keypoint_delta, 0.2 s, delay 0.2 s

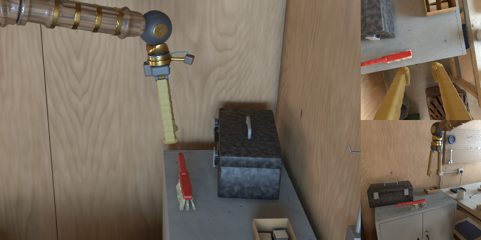R -16 778 1611, 14 99 -1, 0 -1 -100, 59. Camera 1089, 1 42 91, 100 -2 0

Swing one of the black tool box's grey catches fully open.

R518531594510498504508500504
